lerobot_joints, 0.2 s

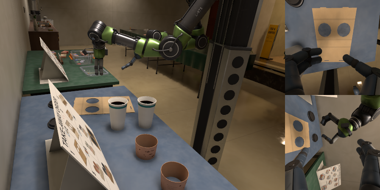R joints -18 -26 128 5 -62 -7, 471 -70 274, 89 41 -18, 16 7 98, 125, tips 0 -72 145, 12 71 147, -12 71 147. L joints -14 23 81 38 -91 110, 590 19 193, 0 1 -100, 0 -100 -1, 47, tips 0 33 130, 12 -32 131, -12 -32 131. Torso joints 743. Base. Camera 498 1054 520, -13 -91 -39, -99 11 6
{"right_j1.pos": -18.2, "right_j2.pos": -26.4, "right_j3.pos": 128.0, "right_j4.pos": 5.0, "right_j5.pos": -61.9, "right_j6.pos": -7.2, "right_grip.pos": 99, "right_thumb_x.pos": 0.0, "right_thumb_y.pos": -71.8, "right_thumb_z.pos": 145.4, "right_index_x.pos": 11.5, "right_index_y.pos": 70.7, "right_index_z.pos": 146.6, "right_middle_x.pos": -11.5, "right_middle_y.pos": 70.7, "right_middle_z.pos": 146.6, "left_j1.pos": -14.4, "left_j2.pos": 23.0, "left_j3.pos": 80.7, "left_j4.pos": 38.2, "left_j5.pos": -91.5, "left_j6.pos": 109.6, "left_grip.pos": 38, "left_thumb_x.pos": 0.0, "left_thumb_y.pos": 32.6, "left_thumb_z.pos": 130.0, "left_index_x.pos": 11.5, "left_index_y.pos": -31.9, "left_index_z.pos": 130.9, "left_middle_x.pos": -11.5, "left_middle_y.pos": -31.9, "left_middle_z.pos": 130.9, "t1.pos": 742.5, "forward.pos": 0.0, "left.pos": 0.0, "turn_left.pos": 0.0}

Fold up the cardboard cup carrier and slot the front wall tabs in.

{"right_j1.pos": -18.6, "right_j2.pos": -26.5, "right_j3.pos": 128.2, "right_j4.pos": 4.6, "right_j5.pos": -61.9, "right_j6.pos": -6.8, "right_grip.pos": 100, "right_thumb_x.pos": 0.0, "right_thumb_y.pos": -72.0, "right_thumb_z.pos": 145.4, "right_index_x.pos": 11.5, "right_index_y.pos": 70.8, "right_index_z.pos": 146.5, "right_middle_x.pos": -11.5, "right_middle_y.pos": 70.8, "right_middle_z.pos": 146.5, "left_j1.pos": -14.4, "left_j2.pos": 22.8, "left_j3.pos": 81.1, "left_j4.pos": 38.2, "left_j5.pos": -91.6, "left_j6.pos": 109.6, "left_grip.pos": 38, "left_thumb_x.pos": 0.0, "left_thumb_y.pos": 32.7, "left_thumb_z.pos": 129.9, "left_index_x.pos": 11.5, "left_index_y.pos": -32.0, "left_index_z.pos": 130.8, "left_middle_x.pos": -11.5, "left_middle_y.pos": -32.0, "left_middle_z.pos": 130.8, "t1.pos": 742.5, "forward.pos": 26.2, "left.pos": -30.8, "turn_left.pos": 3.0}
